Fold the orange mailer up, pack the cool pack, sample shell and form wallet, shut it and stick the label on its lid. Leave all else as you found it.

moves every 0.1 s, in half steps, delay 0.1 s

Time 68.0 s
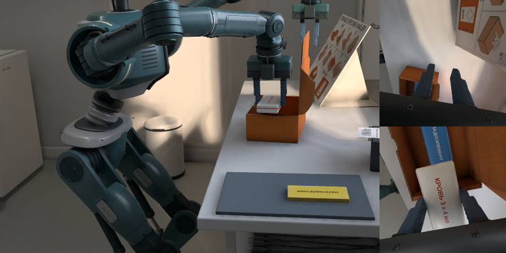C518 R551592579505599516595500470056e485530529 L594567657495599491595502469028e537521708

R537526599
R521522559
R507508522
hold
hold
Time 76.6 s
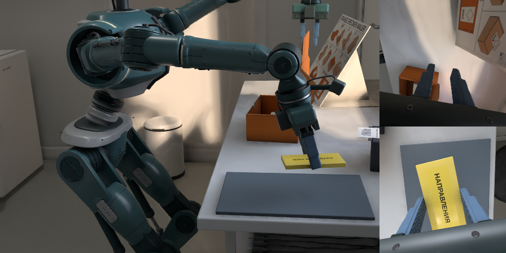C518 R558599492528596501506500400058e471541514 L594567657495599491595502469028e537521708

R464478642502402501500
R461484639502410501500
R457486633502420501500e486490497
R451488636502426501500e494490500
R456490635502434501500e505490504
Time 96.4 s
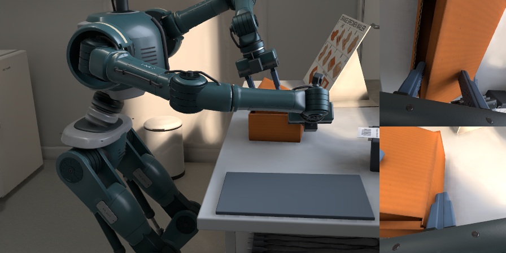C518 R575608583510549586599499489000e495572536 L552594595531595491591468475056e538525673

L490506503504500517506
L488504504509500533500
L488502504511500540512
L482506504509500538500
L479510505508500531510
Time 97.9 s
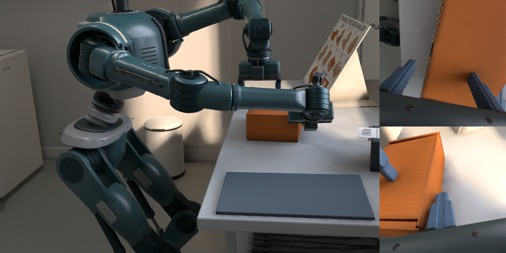C518 R575605581509549587599500489000e495570535 L546599597501600500596499474089e541532671

R488448436513514511510 L506458500499500502475
R498478437531530526508 L515468499
R511492438548546542507 L521470501500500500478
R518500441556556549500e463536469 L525474503
R521498439559556548506 L531476503501500498479
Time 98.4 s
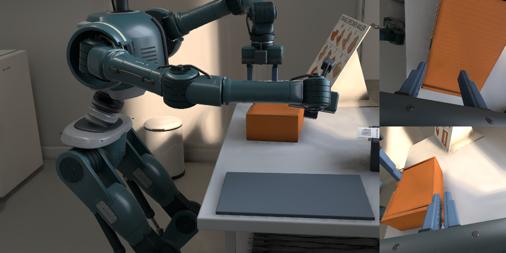C518 R575591564521533592594521472007e490568529 L548588597500600500596500473050e539529672

R518496441556552544500 L537478503
R516498440554550544503 L544482503501502498479
R514498439550550542500 L550486504
R514498439548550542503 L554490505499502497480
R515498437548550542500 L557492507
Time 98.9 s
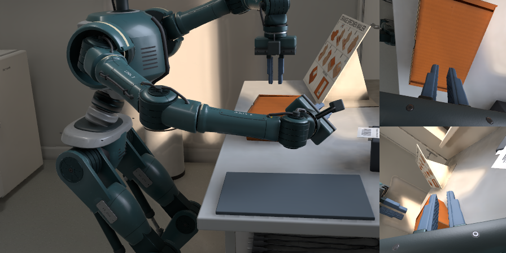C518 R580590548557504582555572459016e476576520 L558583598501600500596499473014e539528671

R516498440547550541504 L555496506499500497500
R516498440547550541500 L537498503
R514498441547548541500
R510498450541540533500
R508498467530528522500
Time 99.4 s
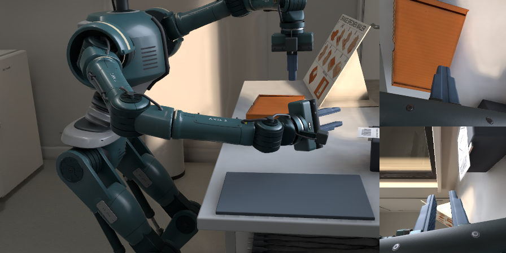C518 R584589531587502550507598484023e462576512 L569582599502600499596498472000e539530669

R504500482517514513500
hold
R501500498
R501500498500500500500
R500500500
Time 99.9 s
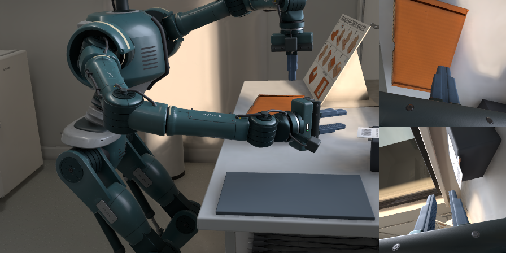C518 R584589527592505539495600498023e459574511 L569582599502600499596498472000e539530669

R501504503
R515530506
R530556511500502500500
R546558519
R555538523
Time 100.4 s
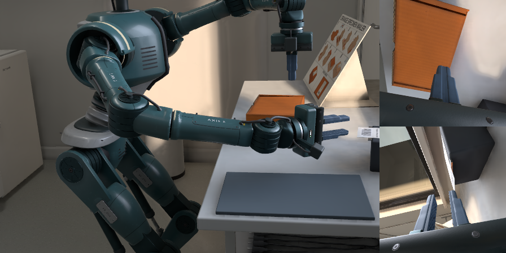C518 R587595528592505538495600498023e463578513 L569582599502600499596497472000e539530669

R552518522
R541506517498500499489
R524500509
hold
hold
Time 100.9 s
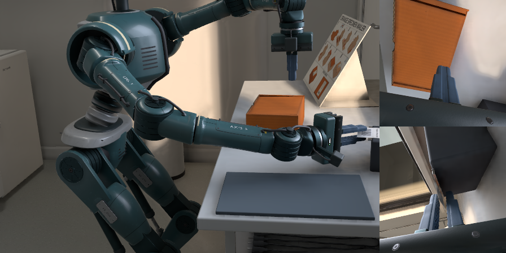C518 R599600533592505538496600498012e475582521 L569582599502600499596498472000e539530669

R500500500502500501489
hold
hold
hold
hold
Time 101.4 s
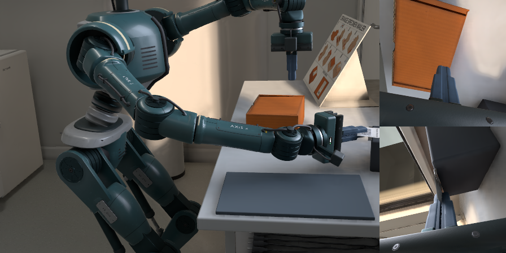C518 R599599532592504538496600499000e475582521 L569581599502600499596497472000e539530669

hold
R496488499
R491466496e485468477
R482438491e476452467 L500500500
R476428489
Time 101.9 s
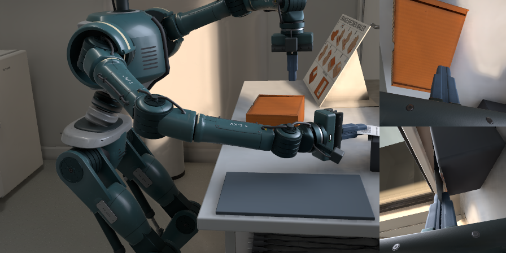C518 R598596532592504538496600499000e474579519 L569582599502600499596498472000e539530669

R469436503
R459448525
R442464568
R431474604502498501500
R425478619502496501500
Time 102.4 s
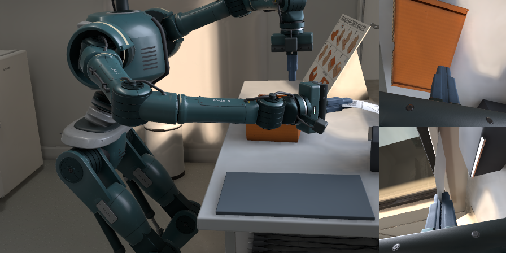C518 R588581537592505538495600498000e463570511 L569582599502600499596498472000e539530669

R425474619503496499500
R427472614503496499500
R429472610
R430480606500496500500
R432494603502496501500
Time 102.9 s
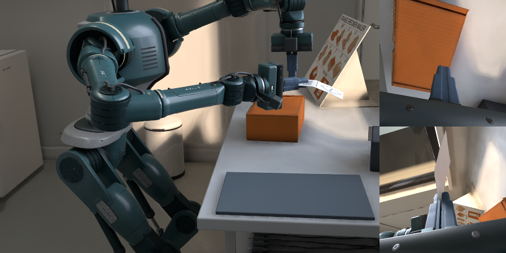C518 R569575567592504540495600500000e453572508 L569582599502600499596498472000e539530669

R432516601503496499500
R436536598503496499500
R440550591
R450552577
R470534546
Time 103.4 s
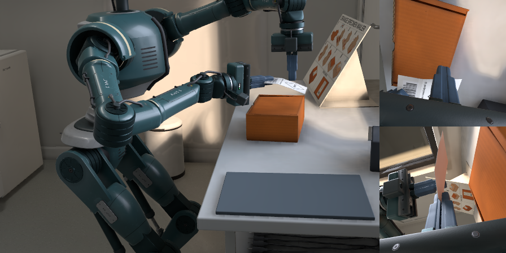C518 R552580593591504542495600501000e454583512 L569582599502600499596498472000e539530669

R489514517500498500500
hold
hold
hold
hold
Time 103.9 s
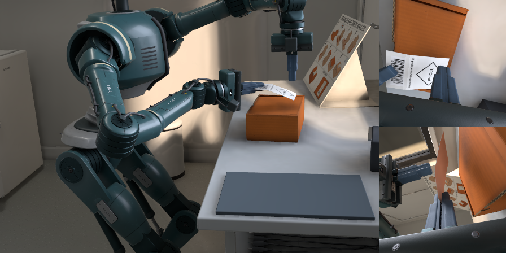C518 R548585599590504543495600501000e454589515 L569582599502600499596498472000e539530669

R499524502502500505500 L496522488500502500500
R497546503504500512500 L492542476
R497552503504500512500 L492552471
R497538501504500508500 L495546479
R500526500 L496544488e500516487
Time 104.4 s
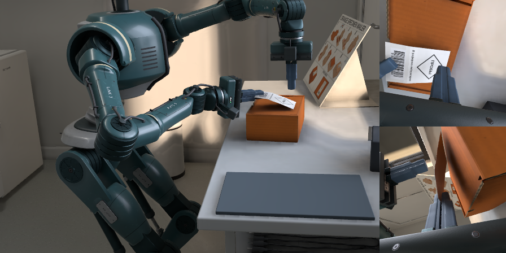C518 R547592600590508543489599503000e453591515 L568589595502600499596498471000e539534666

R500514500499500502500 L498542493e500512494
R500506500499500502500 L500540496
L501536498
L502524501
L502512501
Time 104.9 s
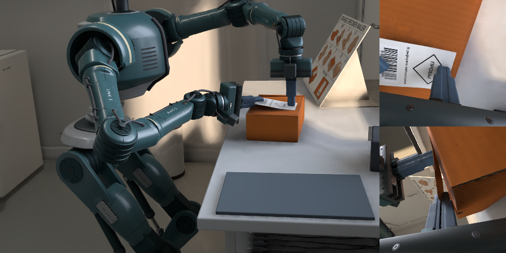C518 R547596600590510543487599504000e453593516 L567599593502600499596498471000e540538663

hold
hold
hold
R500498500500500500510
R498494499500500500508
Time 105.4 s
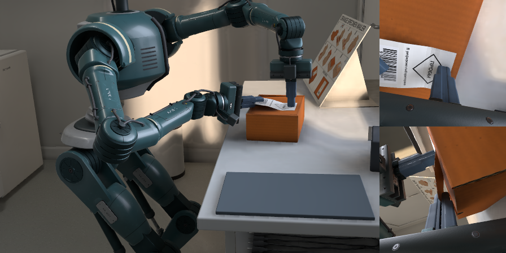C518 R547596600590510543487599504000e453593516 L567599593503600499596497471000e540538663

R488494493500498500500
R477496483499496502500
R463496469498492506500
R455496455495488507511 L499510502
R466492442493486512500 L490498505
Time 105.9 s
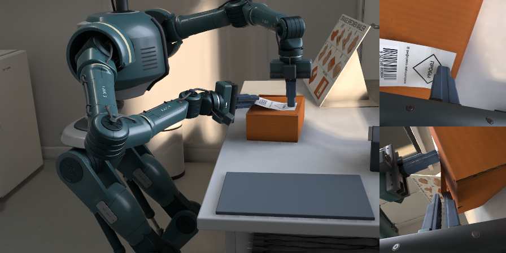C518 R542595596588512546485599503007e447588512 L567599593503600499596497471000e540538663

R481484437492486516520 L480484507
R490482447493490514500 L473482509
R493486461491494512500 L472492511
R497490469492494510500 L473500509
R498490471495494509500 L473502509
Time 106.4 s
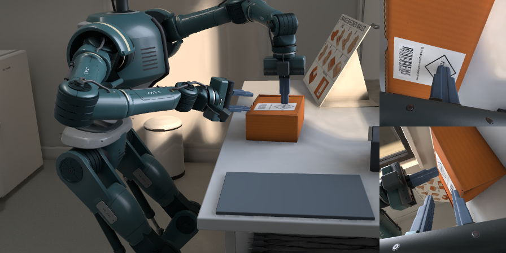C518 R537592583581525553474596494030e436566505 L562597595503600499596497471000e540535667

R498490471495496509515e488452498 L476502508e503496510
R497490473495498509500e490456498 L486508503e500496504
R498492476495498509500e493456502 L496512500e502502501
R498494476495498509500e495450502 L498514499
R499494474495498509500e494462504 L497514501
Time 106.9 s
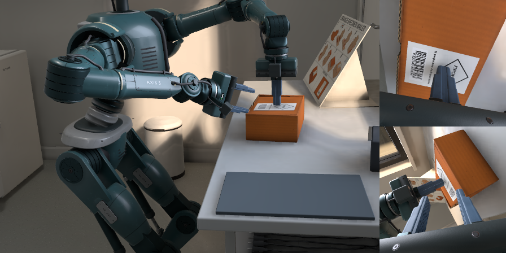C518 R536589575577534554467594488045e433553504 L558599596503600499596497471000e541534670

R500492472493498508514e487476501 L497514501
R498492465491496512500
R497488450487494517506
R495490457490494515500 L490502505
R497494480e492514499 L476488508
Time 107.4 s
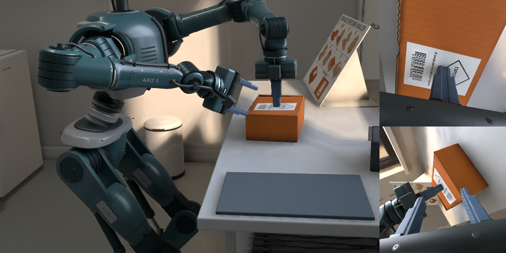C518 R535587566571546553458588480060e429548505 L558600596503600499596497471000e541535670

R500498496497500501500e498512499 L461484513
Re500504500 L449490515
L457510512
L478526507
L495524502
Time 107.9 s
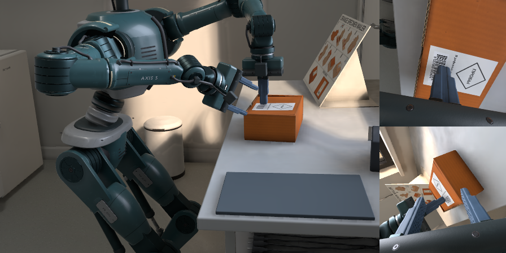C518 R534586564569550553455587477060e428550505 L548598599503600499596497471000e541531674

L500512500
hold
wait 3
R503500499
hold
R503502499
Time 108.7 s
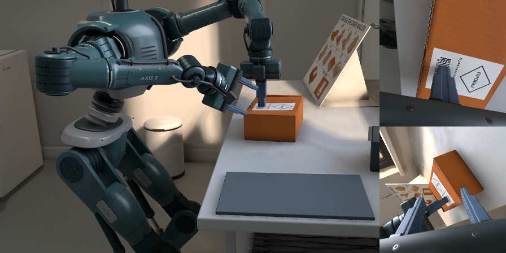C518 R534586564569549553456587477060e428550505 L547600599503600499596497471000e541532674

hold
hold
L500470500502500501514
L501430503502502501529
L500412504
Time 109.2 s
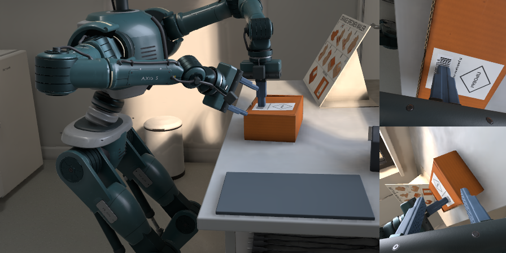C518 R535586564569550553455587477060e428550505 L547598599503600500596497471001e541531673

L500426511498500499534
L502438518
L503444527500500500530
L500454534
L500460540502500501527
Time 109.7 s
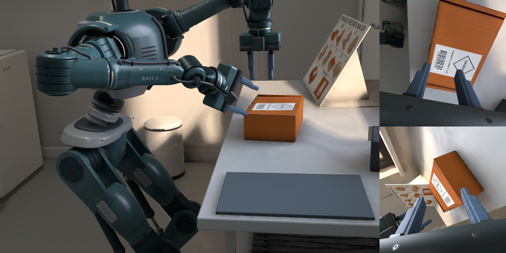C518 R535586564569550553456587477060e428550505 L548579603503600499596497471046e539523678

R500500500 L501468548
L500476551500500500516
L500488547
L500496534
L502500518
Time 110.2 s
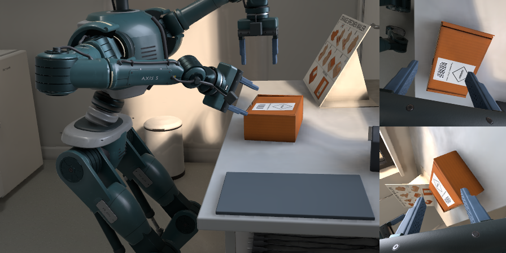C518 R535586564569550553455587477060e428550505 L548572615503600499596497471080e538520690

hold
hold
hold
hold
hold
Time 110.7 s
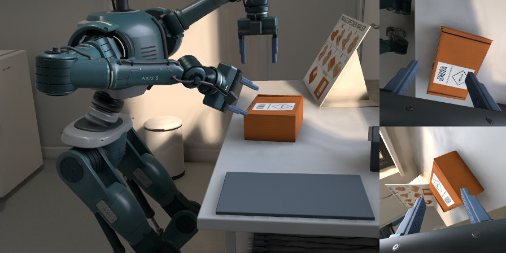C518 R535586564569550553455587477060e428550505 L548572617503600499596497471080e538520693

hold
hold
hold
hold
hold
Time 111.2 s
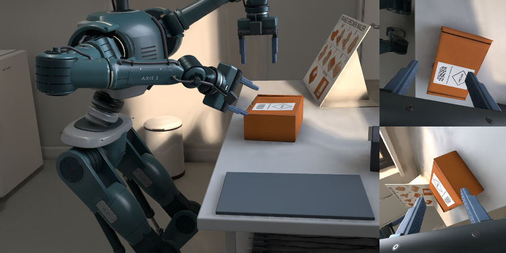C518 R535586564569550553455587477060e428550505 L548572617503600499596497471080e538520692

done
